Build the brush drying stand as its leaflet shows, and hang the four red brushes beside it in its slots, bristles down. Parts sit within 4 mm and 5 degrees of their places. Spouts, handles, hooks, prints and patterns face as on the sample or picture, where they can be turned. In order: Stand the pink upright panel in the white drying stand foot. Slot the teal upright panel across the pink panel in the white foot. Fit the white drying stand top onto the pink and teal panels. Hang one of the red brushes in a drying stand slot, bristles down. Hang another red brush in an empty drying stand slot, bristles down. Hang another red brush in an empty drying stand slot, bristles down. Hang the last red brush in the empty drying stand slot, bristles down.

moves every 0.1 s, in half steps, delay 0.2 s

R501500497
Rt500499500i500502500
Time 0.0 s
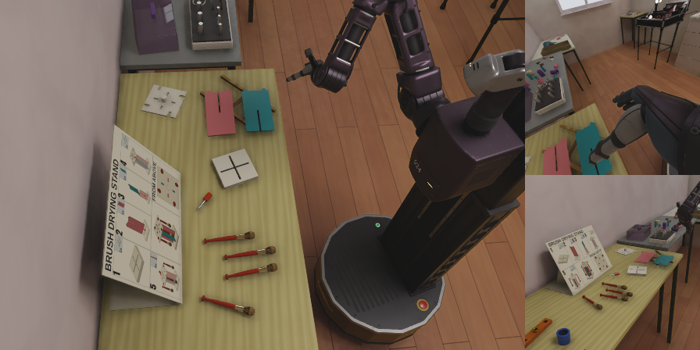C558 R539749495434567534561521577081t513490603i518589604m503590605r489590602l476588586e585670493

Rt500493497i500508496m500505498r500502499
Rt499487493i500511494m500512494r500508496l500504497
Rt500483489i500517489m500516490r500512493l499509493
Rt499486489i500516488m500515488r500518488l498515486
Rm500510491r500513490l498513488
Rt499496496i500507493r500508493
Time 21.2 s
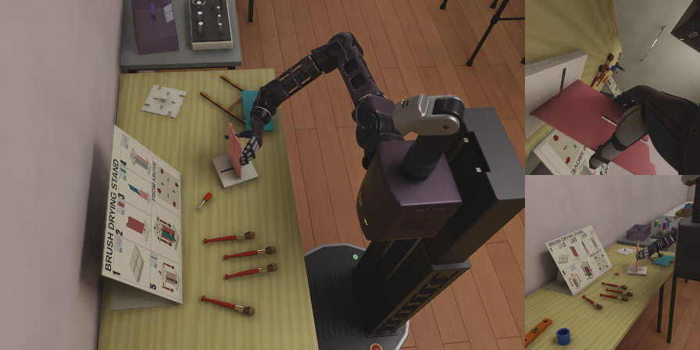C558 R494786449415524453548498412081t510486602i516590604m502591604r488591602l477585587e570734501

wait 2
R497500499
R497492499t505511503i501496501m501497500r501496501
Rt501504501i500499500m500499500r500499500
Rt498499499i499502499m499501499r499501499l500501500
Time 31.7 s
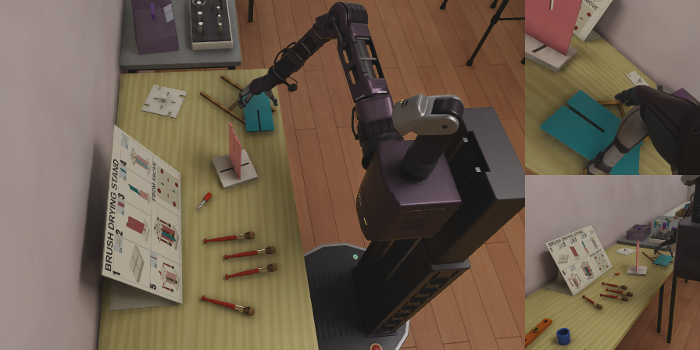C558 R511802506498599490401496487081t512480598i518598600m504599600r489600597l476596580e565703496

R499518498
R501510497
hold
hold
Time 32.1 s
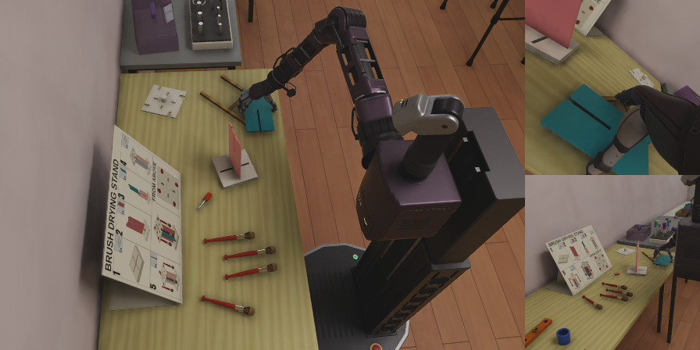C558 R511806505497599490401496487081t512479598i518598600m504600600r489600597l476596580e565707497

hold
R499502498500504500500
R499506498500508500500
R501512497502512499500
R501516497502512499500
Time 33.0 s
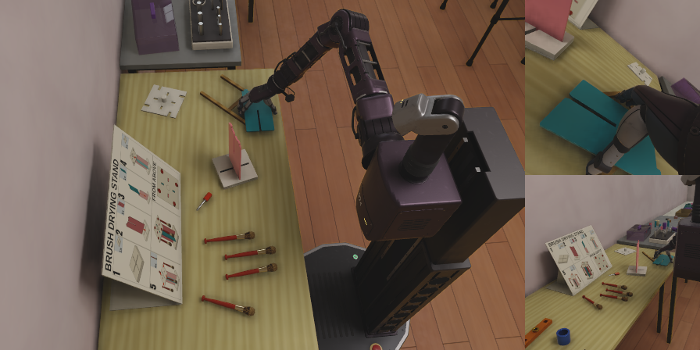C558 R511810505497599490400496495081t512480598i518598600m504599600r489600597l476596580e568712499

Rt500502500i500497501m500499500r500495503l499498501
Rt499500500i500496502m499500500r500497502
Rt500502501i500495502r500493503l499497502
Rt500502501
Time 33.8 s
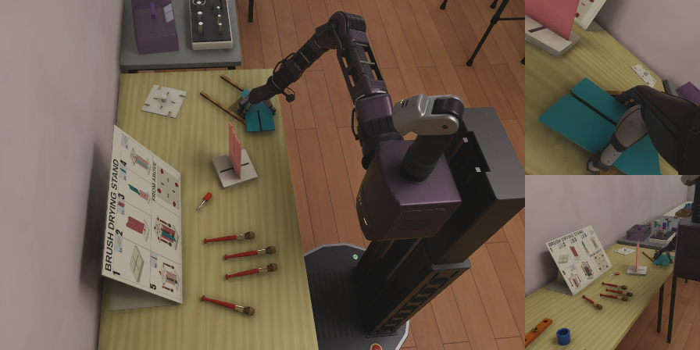C558 R511811505497599490401496489081t513483599i517591603m503598600r490589602l476586587e566713499

hold
R501498497
R501496497
R501488497
R501476497
R501462496
R501452496t499501500i501498501
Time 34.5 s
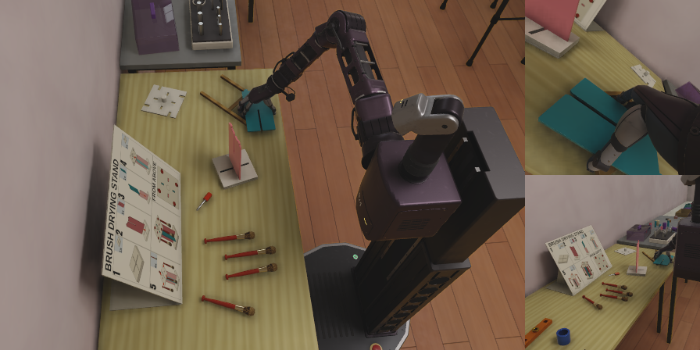C558 R511809505498599490401497489081t513483599i517591604m503598600r490589602l476586587e566710498

R499450498
R499460498
R501478497t500502501i500496501m501498501l500499500
R501492497
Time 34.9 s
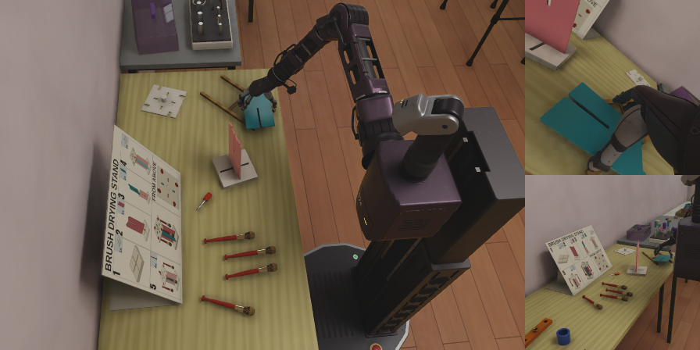C558 R511800505498599490401496489081t512484599i518589604m503598600r490588602l476586587e565702495

Rt501504503i500494501m500496503r500495500l500495502
Ri500494500m500496503l500495502
Rt500503502m500496503r500495500l500495502
Rt500505502i500496500m500495502r500495500l500494501
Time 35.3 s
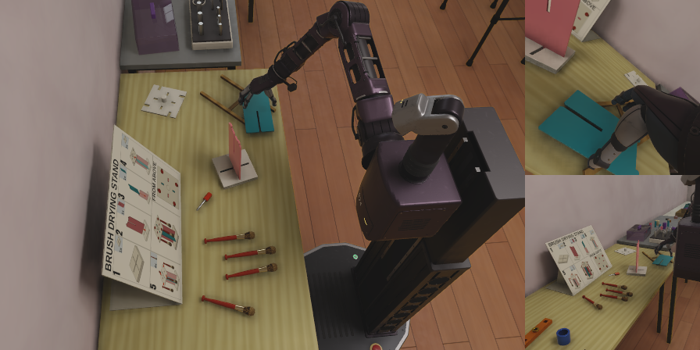C558 R511799505498599490401497489081t513487602i518582606m503594603r490585602l477578590e565701495

Rt500505502i500495500m500495501r500495500l499495501
Ri500495500m500495501r500495500l499497500
Rt500505501i500495500m500495500r500495500l499500499
Rt500507500i500495500m500494500r500495500l499502498
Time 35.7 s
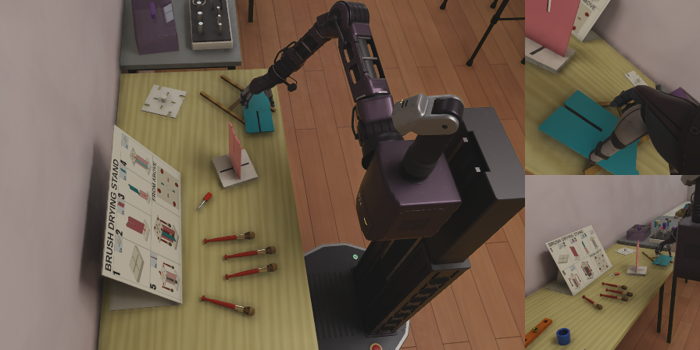C558 R511799505498599490401497489078t513492604i518576605m503588605r490579602l478569593e565701495

Ri500495500m500495500r500495500
Rt500505500i500495500m500494500r500495500
Rt500506500i500495500m500495500r500495500l500497499
Rt500506500i500495500m500495500r500495500l500494500
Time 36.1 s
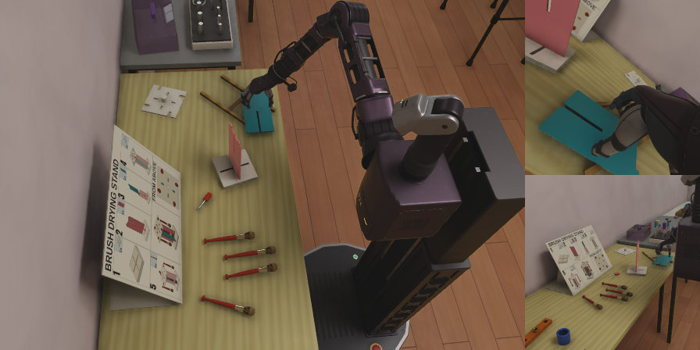C558 R511799505498599490401497489064t513499604i518570605m504581605r490572602l477570592e565701495

Rt500505500i500495500m500495500r500495500l500494500
Rt500506500i500495500m500495500r500495500l500494500
Rt500506500i500495500m500495500r500495500l500494500
Rt500505500i500495500m500495500r500495500l500494500
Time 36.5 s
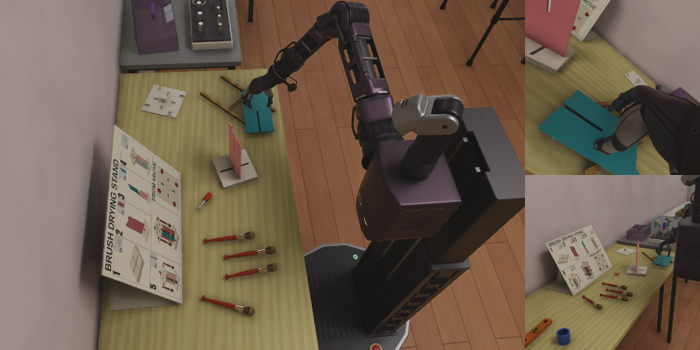C558 R511799505498599490401497489051t513506604i518564605m504575605r490566602l477564591e565701495

Rt500505500i500495500m500495500r500495500l500495500
Rt500505500i500495500m500495500r500495500l500495500
Rt500505500i500495500m500495500r500495500l500495500
Rt500505500i500495500m500495500r500495500l500496500
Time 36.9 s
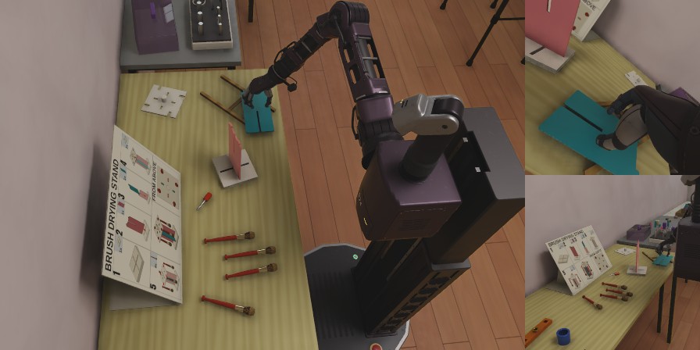C558 R511799505498599490401497489039t513512604i518557605m504569605r490560602l477557591e565701495

Rt500505500i500495500m500495500r500495500l500496500
Rt500505500i500494500m500495500r500495500l500496500
Rt500505500i500494500m500495500r500495500l500496500
Rt500505500i500494500m500495500r500495500l500496500
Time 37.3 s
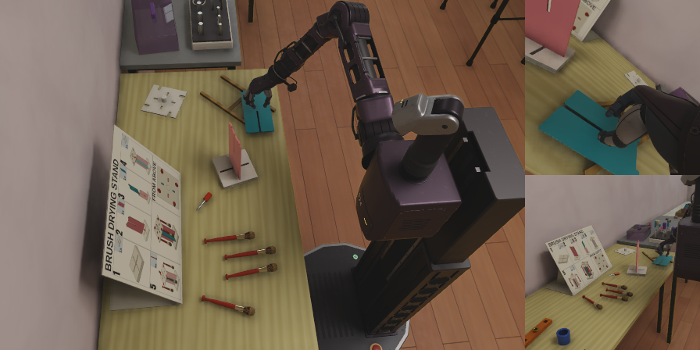C558 R511799505498599490401497489027t513518604i518551606m504563605r490554602l477551591e565701495

Rt500505500i500494500m500495500r500495500l500496500
Rt500505500i500494500m500495500r500495500l500496500
Rt500505500m500495500r500495500l500496500
Rt499505500m500495500r500495500
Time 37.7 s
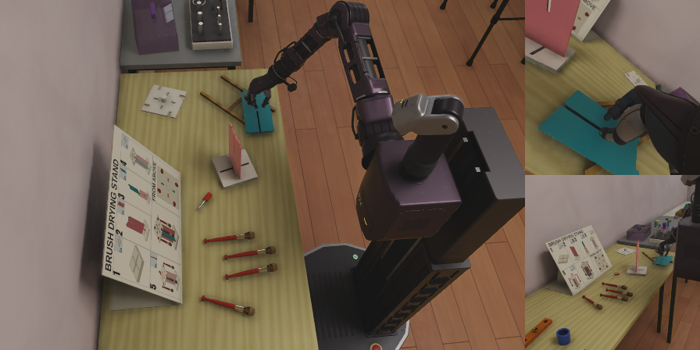C558 R511799505498599490401497489014t513524605i518544606m504556605r490548602l477546592e565701495

Rt499505500m500495500r500496500
Rt500505500m500495500
Rt500490500i500516501m500508500r500517501l499517500
Rt501480500i500533500m500520500r500529500l500522502
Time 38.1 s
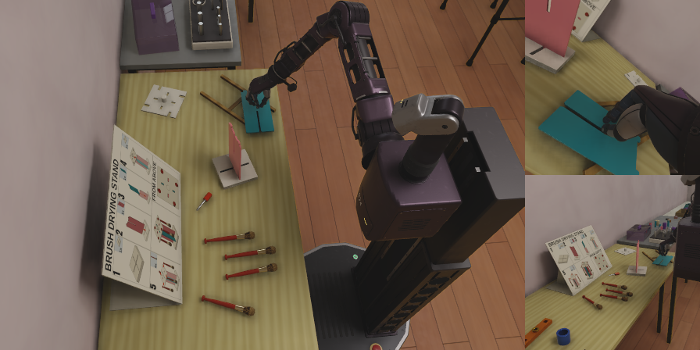C558 R511799505498599490401497489003t512529605i518540605m504550605r490543602l477544592e565701495

Rt500467500i500536501m500528501r500535500l499536497
Rt500465497i500540495m500538496r500537496l499535490
Rt500468492i500536488m500540487r500537488l496535480
Rt498473487i500529485r500527488l498524481
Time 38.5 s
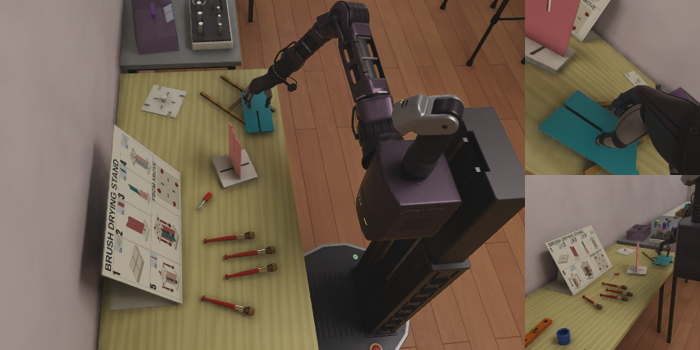C558 R511799505498599490401497489069t513498605i518580606m504580606r489581603l476581589e565701495

Rt499481487l500513487
Rt500489491i500508493m500507495r500506495l501505494
Rt501495495r500505496l500502497
Rt501500499i500496503m500496503r500497502l501498503
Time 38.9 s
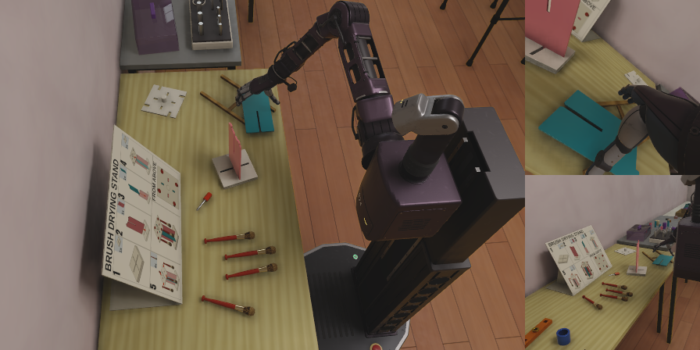C558 R511799505498599490401497489081t512471591i518608591m504609593r489607591l474604571e565701495

R499502498t500508507i500489509m500487509r500489508l502491509
R499508498t500511509i500489509
R500514500503498501500t500510507i500494504m500494503r500495504l501495505
R500518500t500504503i500497501m499500500r500497502l500497503
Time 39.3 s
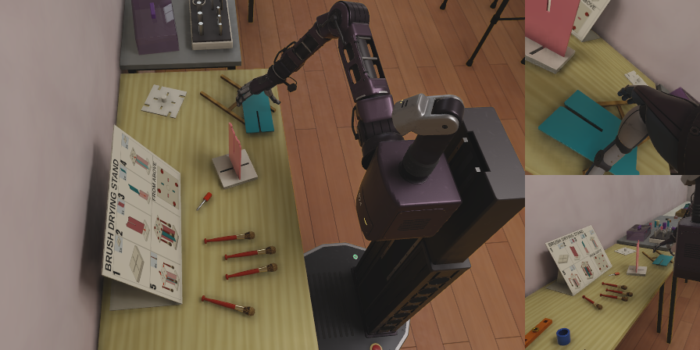C558 R511800505498599490401497489081t512476596i518601598m504600599r489600596l476598578e565702495

R500520500504498501500t500497497i500497501m500499500l500498502
R498522501504498501500t500497498i500498501m500498502
R498518501503498501500t500501500
R500514500t500503502
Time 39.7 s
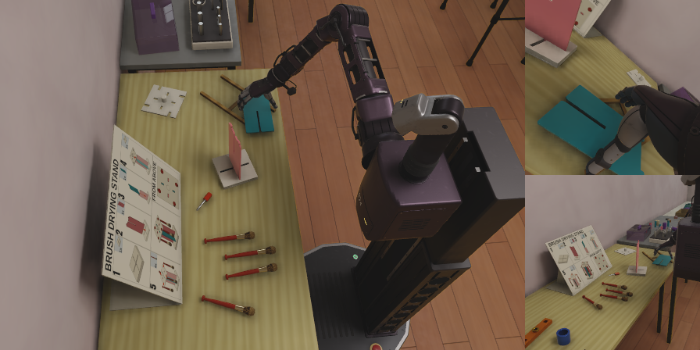C558 R510804506497600492401496488081t513478597i518596600m503598600r490598598l476595581e566706497

Rt500504502i500501500
R499502498i500498501m500499500
Ri500500501m500500499
R501500497m500501500
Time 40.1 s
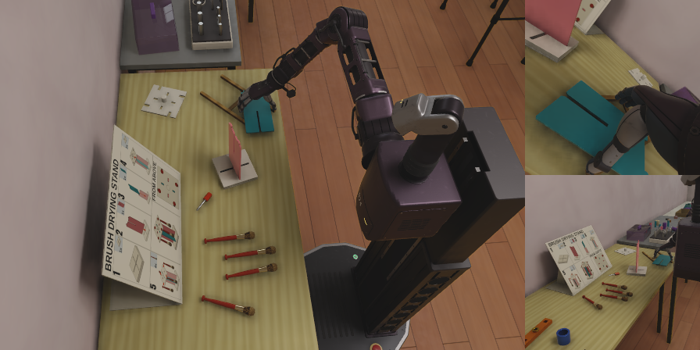C558 R510806506497600493401496487081t513482599i518597600m503597601r490597598l476595581e566708498

Ri500501499m500501500
R501500497
R501504497
R501508496
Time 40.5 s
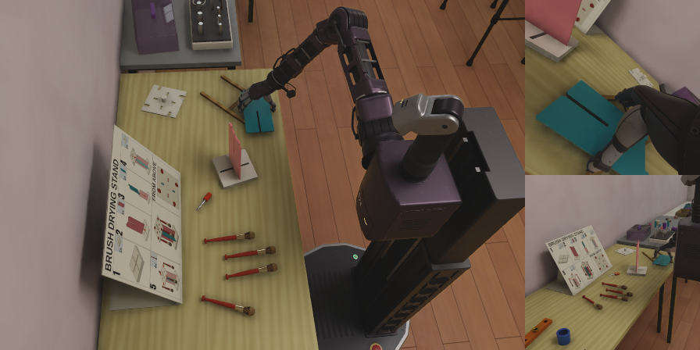C558 R510806506497600493401496487081t513482599i518596600m503597601r490597598l476595581e566708498

R501512496500502500500
R501516496500504500500
R501516497500504500500
R501514497
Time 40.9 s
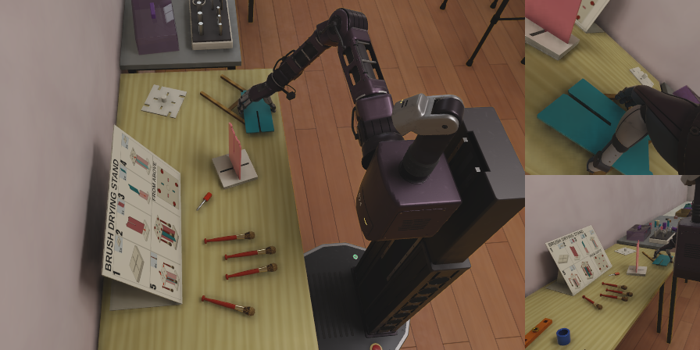C558 R510808506497600492401496488081t513482599i518597600m503597601r490597598l476595581e567710498

R501508497502502499500
hold
R501500497
hold
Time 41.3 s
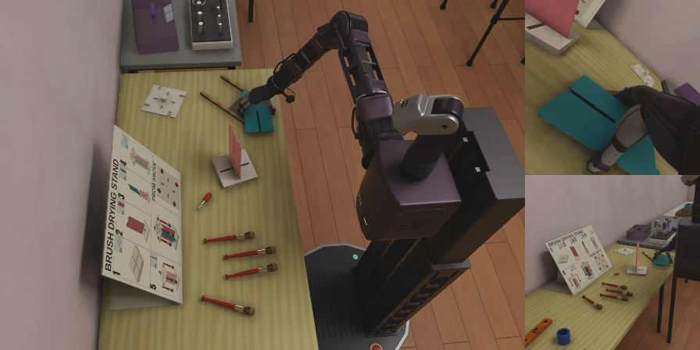C558 R511811506497600493401496490081t513482599i518597600m503597601r490597598l476595581e568713499

Rt500507504i500492505m500490504r500490504l500492506
Rt500511505i500490505m500487504r500488504l500490507
Ri500487504m500488503r500489503l500491506
Rt500502501i500498501m500499500r500503499l500493504
Rt500508503i500498501m500503500r500497501l500499500
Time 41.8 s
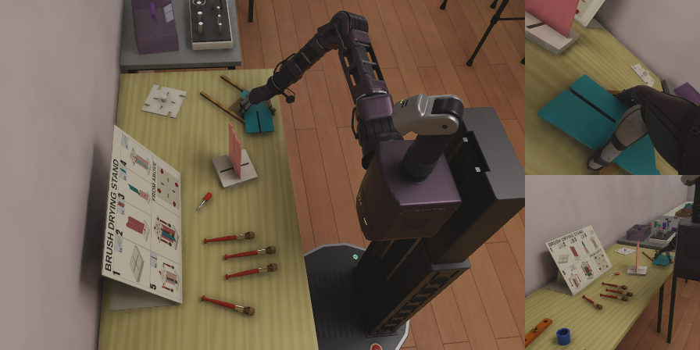C558 R511811506497600493401496490081t513484601i518593602m503590604r489591601l476589585e568713499

Rt499509503
Rm500502500r500502499l500502499
Rr500497501
Rr500499501
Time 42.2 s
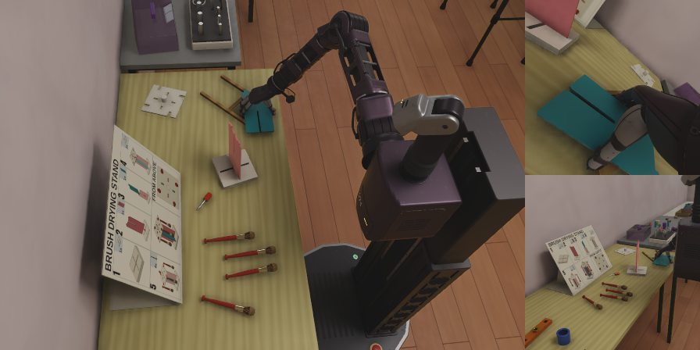C558 R511811506497600493401496490081t513484601i518593603m503591604r489591601l477583588e568713499

Ri500495502r500501500
hold
Rm500499500r500499500
hold
Rr501500500
hold
R499496498
R499488498
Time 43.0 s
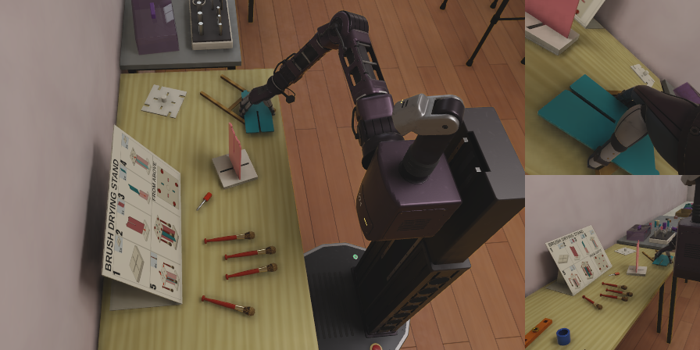C558 R511811506497600493401496490081t513486602i518594602m503591604r490593600l476585587e568713499

R499478496
R501466496
R501454497
R501452497
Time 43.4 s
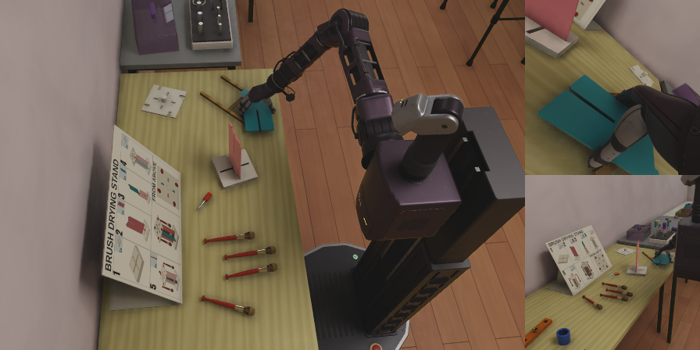C558 R510807506497600493401496490081t512486602i518593602m503591604r490593600l476585587e568709498

R499460498
R501472497
hold
hold
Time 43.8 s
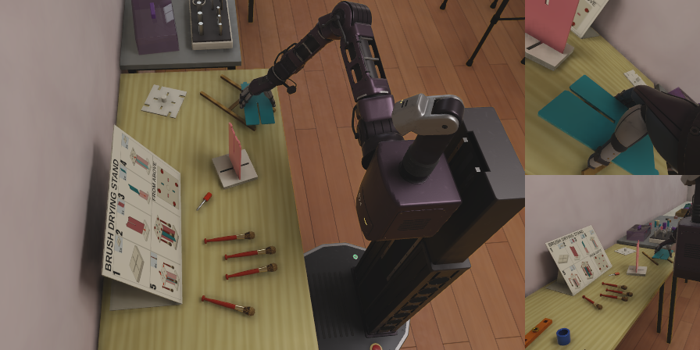C558 R511799505497600493401496490081t512486602i518593602m503591604r490593600l476585587e567701496

Rt501505502r499500500
hold
R496490499505500503500
R486470503515498506500
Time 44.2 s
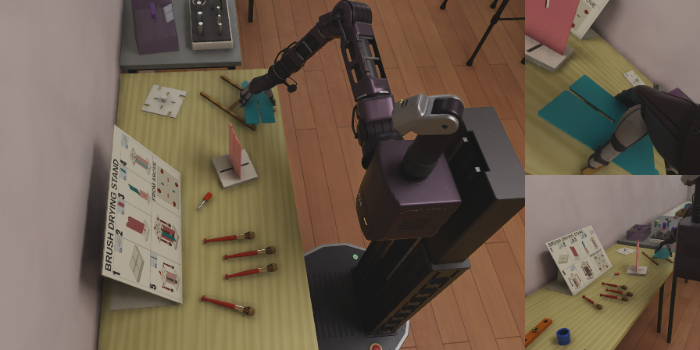C558 R511799506497600493401496490081t513485602i518593602m503591604r489593600l476585587e567701495

R473450503526496508500
R461442498534494512500
R452442495536492513500
R446448490536492513500
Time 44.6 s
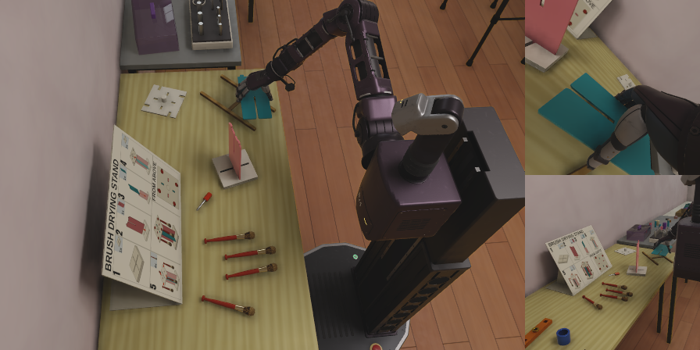C558 R505790507491599509401492487081t513485602i518593602m503591604r489593600l476585587e574698496

R443452487536492513500
R440456484537492515500
R435458482539494515500
R434462480539496515500
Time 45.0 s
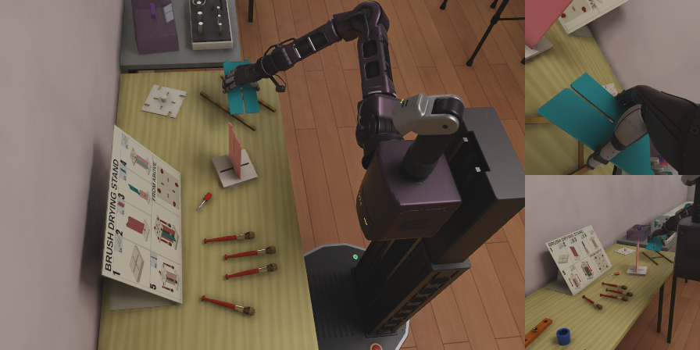C558 R493780506480592534403488478081t513485602i518593602m503591604r489593600l476585587e581708500

R439466480536496513500
R448472484529496511500
R462480487521498508500
R482490491512498504500t498506502i499494502
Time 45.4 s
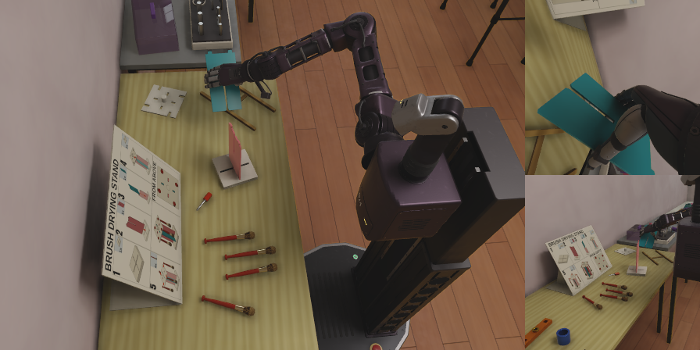C558 R480773503471579555405485472081t513485602i518593602m503591604r489593600l476585587e576719502

R496496495
hold
hold
R501496497
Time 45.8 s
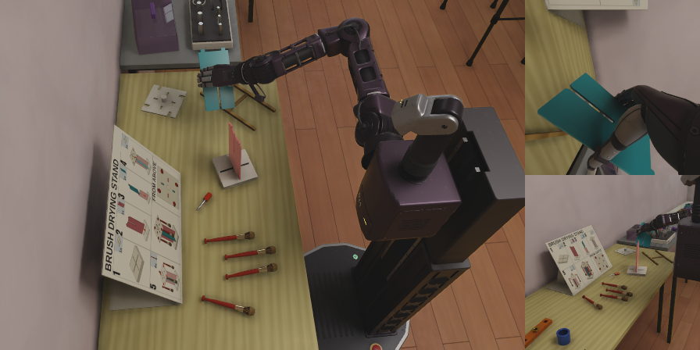C558 R477771502469575559406485470081t512485601i518593603m503591604r489593600l476585587e574721502

R501488497e500490500
R501474497e500476500
R501460497e500462500
R501448497e500454500
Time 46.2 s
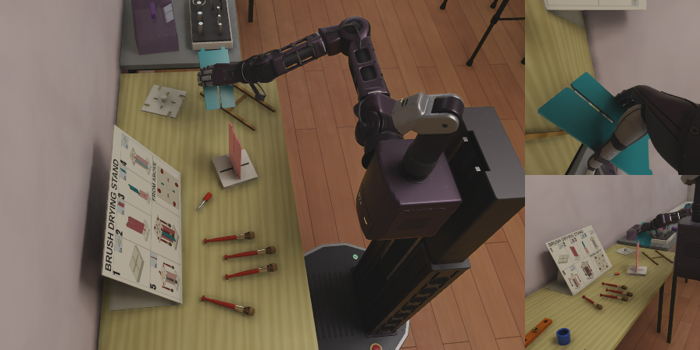C558 R477769502469575558406485470081t512485601i518593603m503591604r489593600l476585587e574719502

R499442498e500450500
R499446498t501506502i500495502e500452500
R501452497e500454500
R501454497e500454500
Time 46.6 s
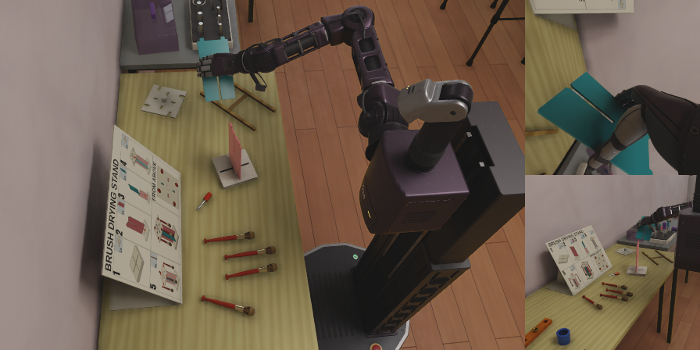C558 R477758502469575558406485470081t512485601i518593603m503591604r489593600l476585587e575709502

R501452497e500452500
R499450498e500452500
R501454497e500454500
R501458497t498506502e498456501
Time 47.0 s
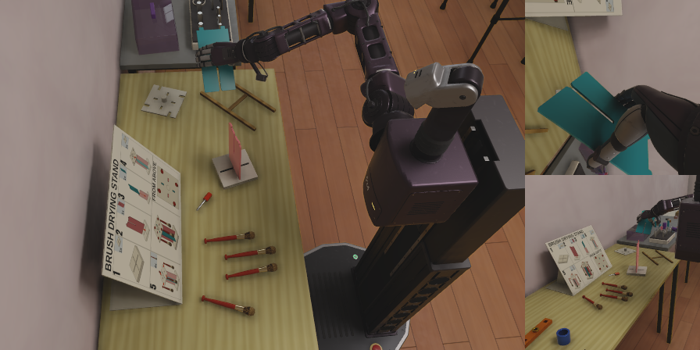C558 R477748502469575558406485470081t513485601i518593603m503591604r489593600l476585587e575699502

R501464497e496460499
R499478498e496472499
hold
hold
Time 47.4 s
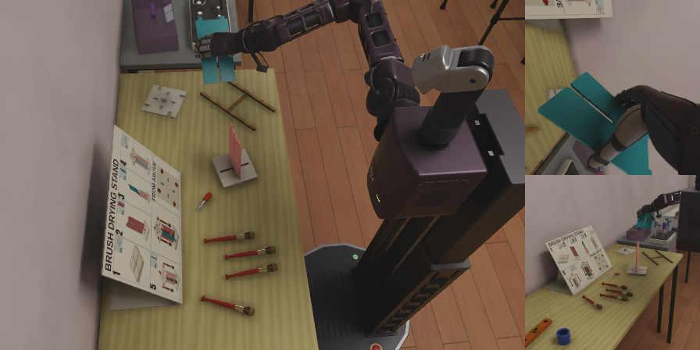C558 R478741502469575558406485470081t512485601i518593603m503591604r489593600l476585587e575692502

R501496497
hold
hold
B498502500
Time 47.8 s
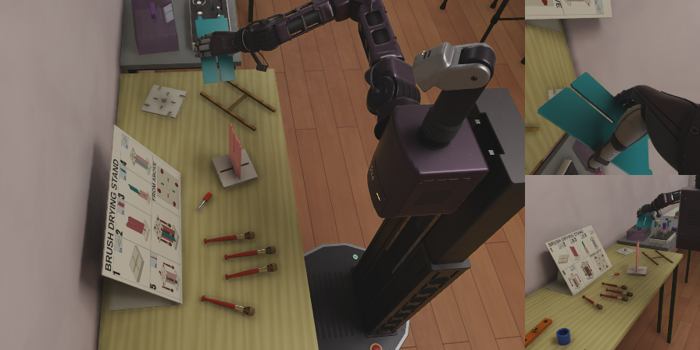C558 R477741503469575558406485470081t512485601i518593603m503591604r489593600l476585587e574691502

Rt501506502 B493509500
B484519500
B476530499
B468539499
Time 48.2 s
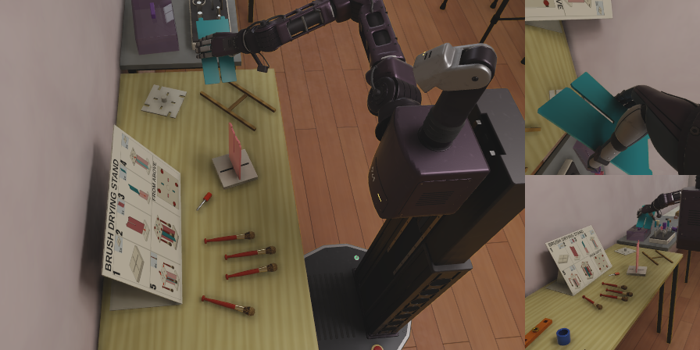C558 R480742500470576558406485470081t513485601i518593603m503591604r489593600l476585587e578691499

B464545499
B460549499
B460549498
B461548498
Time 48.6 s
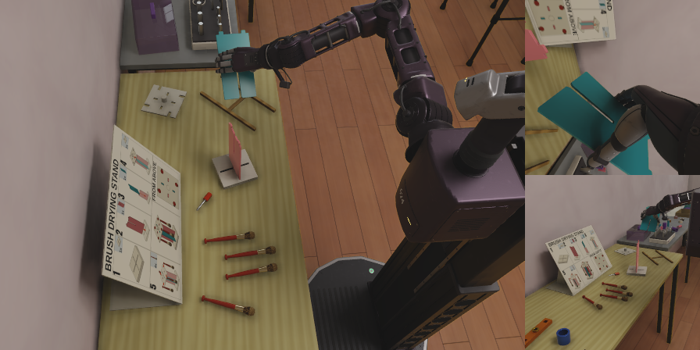C558 R498740483470575559406485470081t513485602i518593603m503591604r489593600l476585587e595691482

Rt498506502 B465543499
B469537499
B476529499
B485518500
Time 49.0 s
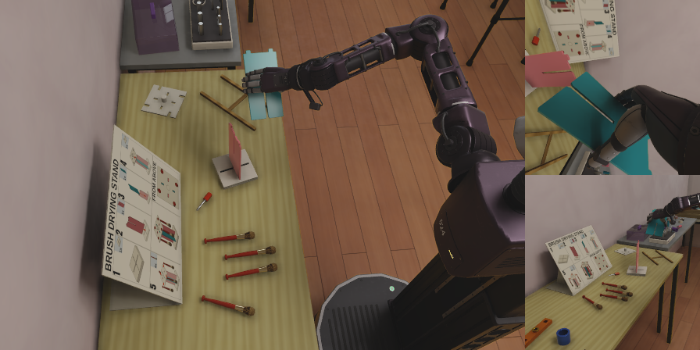C558 R514740468470575559406485471081t513485601i518593603m503591604r489593600l476585587e609691469

B494508500
hold
hold
hold
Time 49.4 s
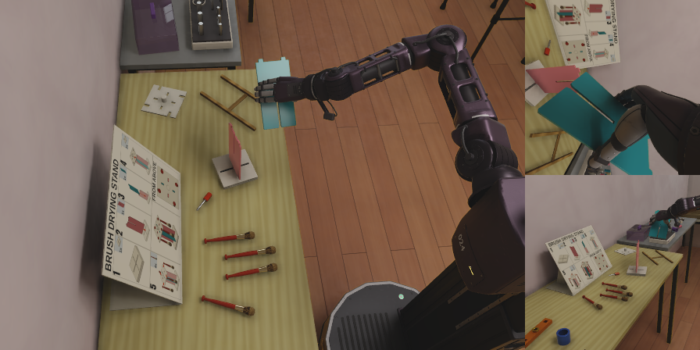C558 R521740462470575559406485471081t512485601i518593603m503591604r489593600l476585587e617691461

hold
R504494492t500506502m500499500
hold
hold
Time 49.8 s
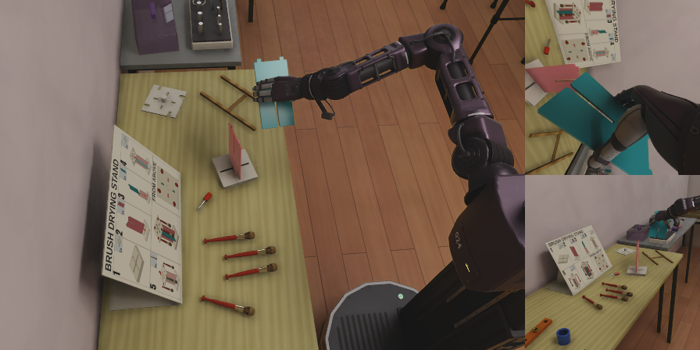C558 R520741463470575559406485471081t512485601i518593603m503591604r489593600l476585587e617691461

hold
hold
hold
R487494492507500502500
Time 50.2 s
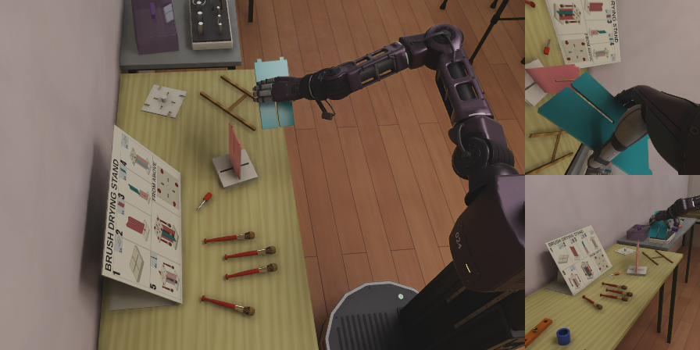C558 R520741463470575559406485471081t512485601i518593603m503591604r489593600l476585587e617691461

R472488484516498505500
R457486478525498506500
R448484477532498508500
R446486476535498510500
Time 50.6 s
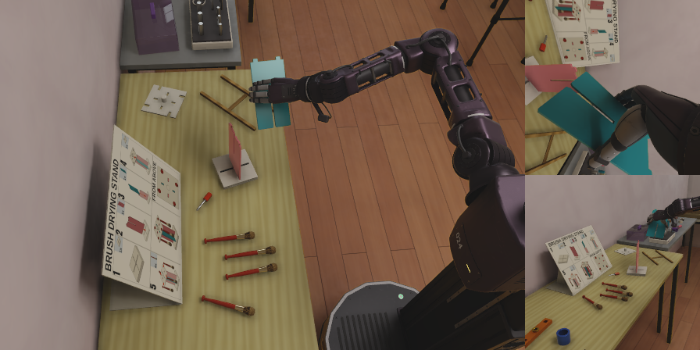C558 R516739461468570564406485469081t512485601i518593603m503591604r489593600l476585587e614694461

R448488477535498510500
R453492478535498510500
R456496477535498510500
R460502475536498507500
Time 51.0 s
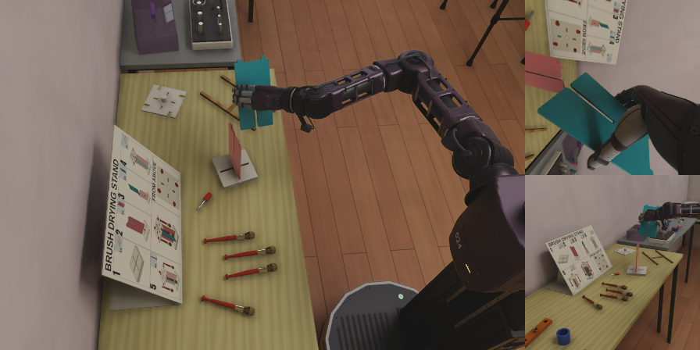C558 R503736457463548580407488464081t513485601i518593603m503591604r489593600l476585587e602712457

R465506476536498507500
R471514476534498508500
R477522476534498508500
R488530477530498507500
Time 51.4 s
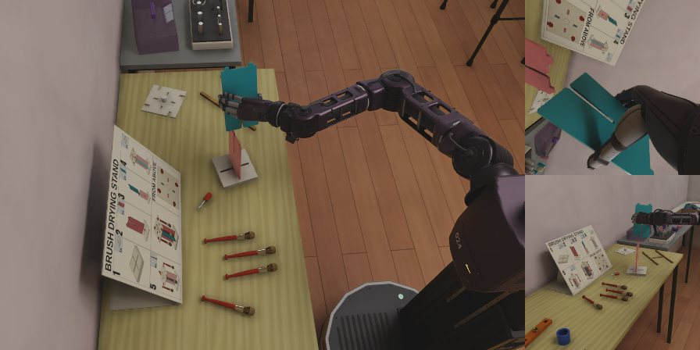C558 R495737453460524588408493460081t513485601i518593603m503591604r489593600l476585587e595722451

R497532480525496506500
R502520487516498505500
hold
hold
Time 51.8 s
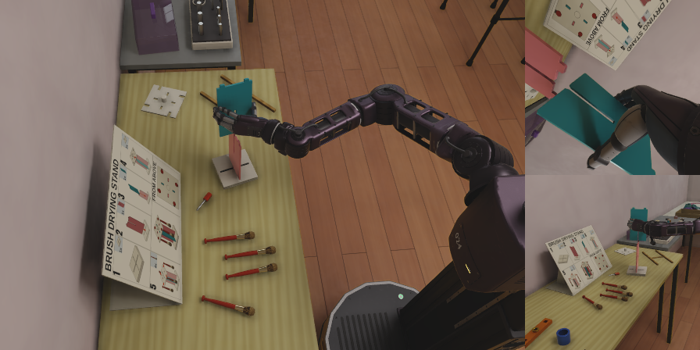C558 R493742449458506590409497458081t513485601i518593603m503591604r489593600l476585587e593729448

R502498499
hold
R502504499502498499500
R502510499504498501500
